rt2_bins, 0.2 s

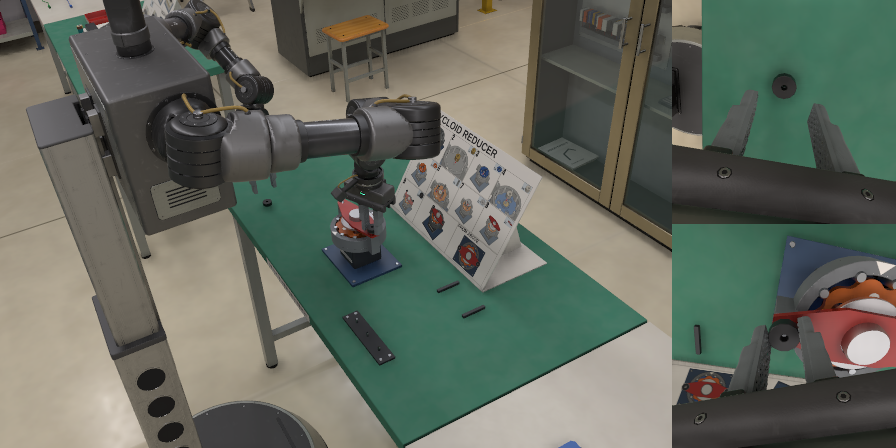R 458 -73 150, 0 0 -100, -41 91 0, 26. L 348 363 69, 0 0 -100, 100 1 0, 46. Base. Camera -126 -1240 1116, 32 75 -59, 89 -45 -9

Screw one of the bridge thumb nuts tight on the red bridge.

0 128 128 128 128 128 127 163 128 128 128 128 128 128 148 128 128 128
